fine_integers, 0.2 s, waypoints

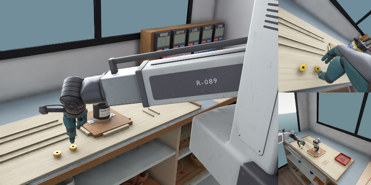R 454 460 70, 1 -1 -100, 100 -8 1, 33, tips 15 23 122, 24 71 123, 6 72 123, -8 32 78, -18 32 70. Base. Camera -399 533 572, 87 -31 -38, -32 -95 3
45410,46022,6971,22976,21186,36,3298,1458,2347,12204,2404,7127,12256,609,7163,12311,-838,3160,7803,-1818,3224,6989,0,0,0

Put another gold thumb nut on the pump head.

45378,46035,5338,22795,21461,43,3348,1412,2255,12230,2402,7132,12255,606,7168,12309,-837,3154,7775,-1806,3240,7034,-5,-19,-2
